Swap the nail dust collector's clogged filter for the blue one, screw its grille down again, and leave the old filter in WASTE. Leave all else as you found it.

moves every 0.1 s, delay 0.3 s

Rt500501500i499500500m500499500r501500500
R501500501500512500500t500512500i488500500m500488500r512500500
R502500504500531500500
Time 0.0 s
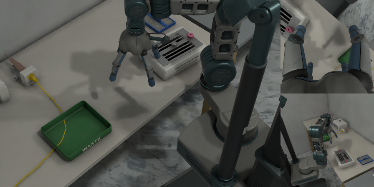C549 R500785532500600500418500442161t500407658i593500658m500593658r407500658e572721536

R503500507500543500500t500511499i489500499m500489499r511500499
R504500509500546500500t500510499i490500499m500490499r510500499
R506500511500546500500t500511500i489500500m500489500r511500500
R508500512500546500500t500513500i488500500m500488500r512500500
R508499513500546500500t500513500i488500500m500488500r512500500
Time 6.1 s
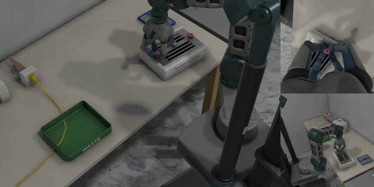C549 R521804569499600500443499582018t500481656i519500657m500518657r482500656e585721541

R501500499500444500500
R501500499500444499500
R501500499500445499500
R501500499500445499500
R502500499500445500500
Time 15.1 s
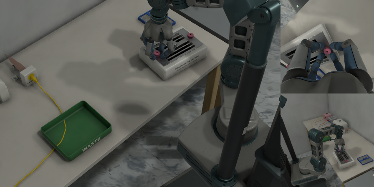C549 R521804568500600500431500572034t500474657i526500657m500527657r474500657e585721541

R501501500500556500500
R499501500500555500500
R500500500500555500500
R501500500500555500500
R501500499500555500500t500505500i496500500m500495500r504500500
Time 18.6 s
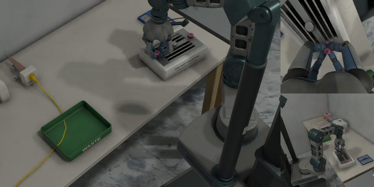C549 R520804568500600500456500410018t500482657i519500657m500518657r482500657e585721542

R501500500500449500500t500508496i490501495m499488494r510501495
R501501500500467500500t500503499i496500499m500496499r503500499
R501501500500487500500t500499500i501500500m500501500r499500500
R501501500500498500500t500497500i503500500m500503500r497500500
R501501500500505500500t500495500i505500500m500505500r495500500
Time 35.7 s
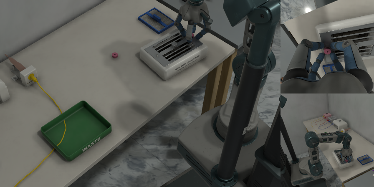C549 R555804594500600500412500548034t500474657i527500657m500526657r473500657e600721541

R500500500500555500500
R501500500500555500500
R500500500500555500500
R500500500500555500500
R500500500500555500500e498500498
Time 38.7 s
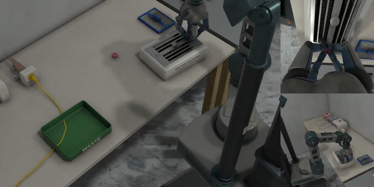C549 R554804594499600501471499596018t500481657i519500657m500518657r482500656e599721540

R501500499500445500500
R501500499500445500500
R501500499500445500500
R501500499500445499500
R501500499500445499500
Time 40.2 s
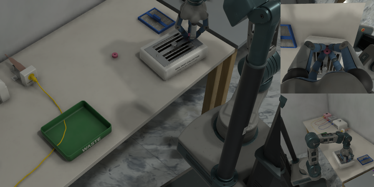C549 R554804594500600500503500400020t500480658i519500658m500518657r480500657e601721542

R500501500500544500500t500494500r495500500
R500500500500554500500t500494500i506500500r498500500
R500500500500555500500t500499500
R500500500500555500500i503500500e501501501
R500500500500555500500t500502500i501500500
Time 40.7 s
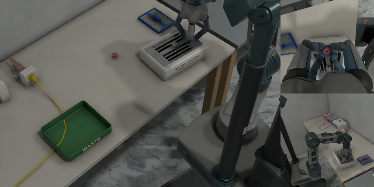C549 R555804594500600500460500408033t500473657i526500657m500526657r473500657e601721541

R500500500500555500500
R499500501500555500500i499500500
R500500501500555500500i498500500
R500500500500556500500
R500500499500555500500
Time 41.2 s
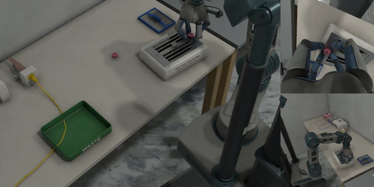C549 R554804594500600500401500487034t500473657i529500657m500527657r473500657e600721541

R500501500500555500500
R500500500500555500500
R500500500500555500500e500500500
R500500500500555500500
R500500500500555501500
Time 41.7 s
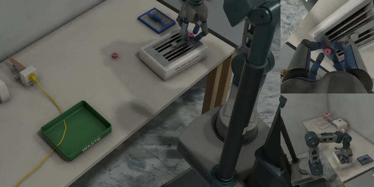C549 R555804594500600500439500579034t500474657i527500657m500527657r473500657e599721540

R499501500500555501500
R500500500500555500500
R500500500500555500500
R500500500500555500500
R501500500500555500500e497500498
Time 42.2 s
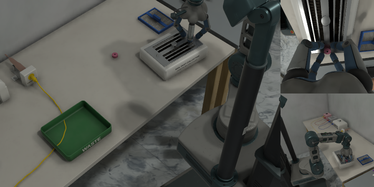C549 R555804594500600500537500593034t500474657i527500657m500527657r473500657e597721539

R500500500500555500500t500504500i496500500m500496500r503500500
R500500500500555500500
R499500500500551500500t500505500i496500500m500496500r503500500
R500500500500532500500t500505500i496500500m500496500r503500500
R500500500500512500500t500505500i496500500m500496500r503500500
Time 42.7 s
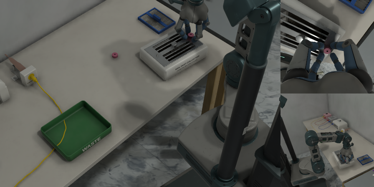C549 R555804594500600500599500515031t500476657i525500657m500525657r475500657e595721537

Rt500499500i496500500m500496500r503500501
Rt500499500i496500500m500496500r503500501
R501501500500495499500i501500500m500501500r504500501
R500501500500476499500i501500500m500501500r505500500
R500501500500456500500t500502499i498500499m500498499r502500499
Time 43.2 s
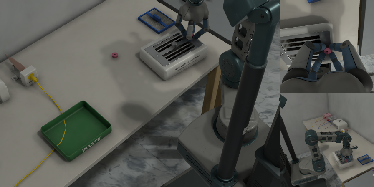C549 R554804594499600500597500476022t500479658i521500658m500520657r479500657e594721536

R501501500500447500500t500505498i491500497m500491497r506500497e509499506
R501501501500445500500t500509496i485500494m500486494r512500494
R500501500500444500500t500510495i483500492m500484492r515500492
R500501500500444500500m500486493
R500500500500445500500
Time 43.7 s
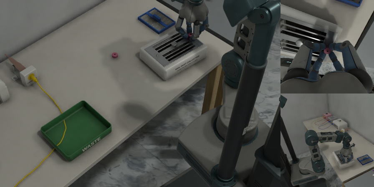C549 R555804594500600500592500539020t500480657i520500657m500519657r482500657e596720538

R500500500499445500500
R500500500499445500500t500508496
R500500499500445500500
R500500499500445500500
R500500499500444500500
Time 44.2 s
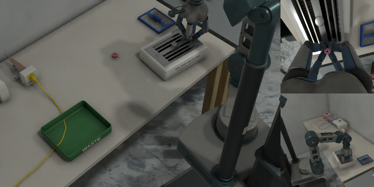C549 R555804594500600500513500599018t500481656i519500657m500518657r482500657e598720540

R500500499500444500500
R500500499500445499500
R500500499500445499500
R501500499500445500500m499485492
R501500499500445500500
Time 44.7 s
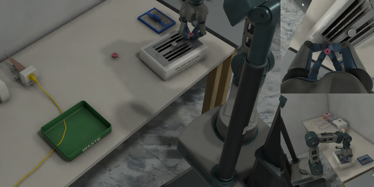C549 R554804594499600500421499561018t500481656i519500657m500518657r482500657e599721541

R501500499500445499500
R501500499500445499500
R501500499500445500500
R501500499500445500500
R501500499500445499500
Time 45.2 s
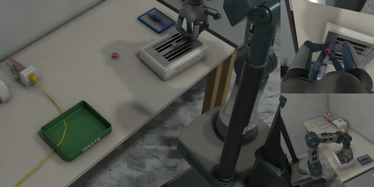C549 R554804594500600500407500463018t500481656i519500657m500518657r482500657e600721541

R501500499500445499500t500508497m499485493
R501500499500449500500t500506498i488500495m499489495r511500495
R501501500500467500500t500502499i496500498m500496498r504500498
R501501500500487500500t500499500i501500500m500501500r499500500
Rt500497500i503500500m500503500r497500500
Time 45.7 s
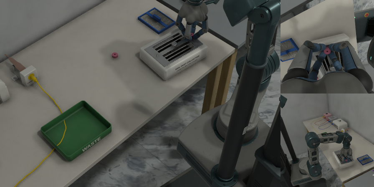C549 R554804594500600500484500401018t500481657i519500657m500518657r482500657e601721542

R501501500500505500500t500495500i505500500m500505500r495500500
R501501500500525500500t500494500i507500500m500507500r493500500e503502501
R500500500500545500500t500496500i507500500r492500500
R500500500500554500500i506500500r493500500
R499500500500556500500i503500500r497500500
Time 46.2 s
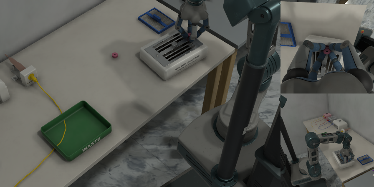C549 R554804594500600500497500400026t500476657i522500657m500522657r478500657e601721542

R500500500500555500500i500500501r500500501
R500500500500555500500i499500500r502500500
R500500500500555500500i498500500
R500501500500555500500
R500501500500555500500
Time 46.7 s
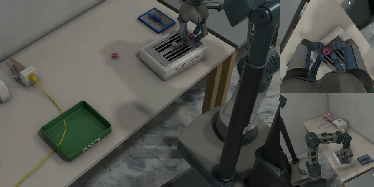C549 R555804594500600500414500449034t500474657i528500657m500527657r472500657e601721541

R500500500500555500500
R500500501500556500500e500500501
R500500500500555500500
R500500500500555500500
R499500500500555500500
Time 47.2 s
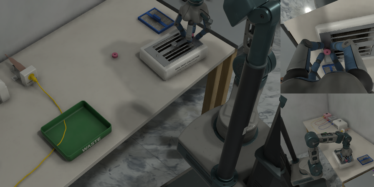C549 R554804594500600500412500548034t500474657i526500657m500526657r473500657e600721541

R500500500500555500500
R501500500500555501500
R500500500500555501500
R500500500500555500500
R499501499500555500500r502500500
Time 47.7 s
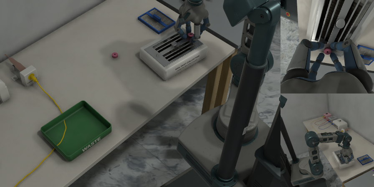C549 R555804594500600500497500600034t500474657i526500657m500526657r473500657e598721540

R500501500500555500500e498500499
R500500500500555500500
R500500500500555500500t500504500i496500500m500496500r504500500
R499500500500555500500
R500500500500552500500i496500500m500496500r504500500
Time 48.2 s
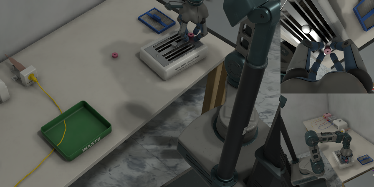C549 R555804594500600500584500554034t500474657i526500657m500526657r474500657e596721538

R501500500500532500500t500504500i496500500m500496500r504500500
R500500500500511500500t500504500i496500500m500496500r504500500
Ri496500500m500496500r504500500
Rt500499500i501500500m500496500r504500500
R500501500500496500500t500501499i498500499m500499499r501500499
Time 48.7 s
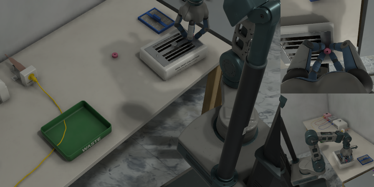C549 R554804594500600500597500477024t500479657i521500657m500522657r479500657e594721536

R500501500500477500500t500505498i492500497m500494497r506500497
R500501500500456500500t500509496i486500494m500488494r512500494
R500500500500446500500t500510496i484500493m500485493r515500493e508500506
R500500500500445500500m500486493
R500500500500445500500i486500493r514500493
